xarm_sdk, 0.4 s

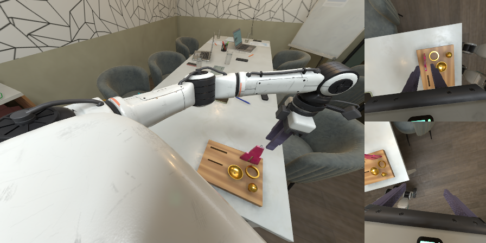R 465 -345 342, 0 0 -100, 0 -100 0, 128. L 553 29 200, -1 0 -100, -92 -40 1, 36. Base. Head 48 47. Camera 123 59 597, 46 51 -73, 75 -67 0
right.set_servo_cartesian([464.9, -344.9, 342.4, 180.0, 0.0, -0.1])
right.set_gripper_position(850)
left.set_servo_cartesian([553.1, 28.5, 200.3, 179.7, 0.3, -66.7])
left.set_gripper_position(241)
base.move(0.0, 0.0, 0.0)
head.move(48.3, 46.8)

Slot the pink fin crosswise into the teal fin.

right.set_servo_cartesian([464.9, -344.6, 342.5, 180.0, 0.0, -0.1])
left.set_servo_cartesian([554.9, 24.0, 197.1, 179.9, -0.1, -66.7])
